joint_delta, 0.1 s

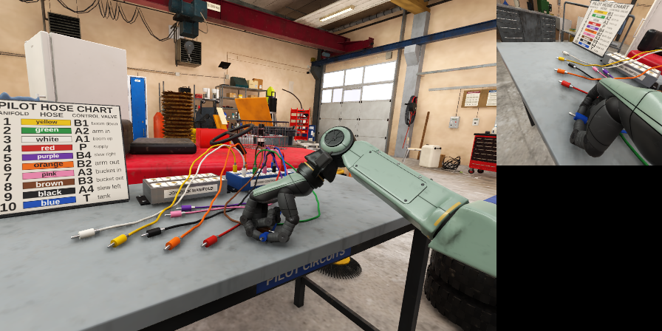R joints 13 -8 121 36 -88 -18, 462 69 847, -13 36 -92, 94 33 0, 2, tips 22 39 128, 25 66 130, 8 53 77, -14 51 69. Torso joints 650. Camera 133 435 1100, 71 -68 -18, -69 -73 4

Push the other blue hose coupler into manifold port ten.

R501501498501499500498t503520490i504480487m500501499r500500499
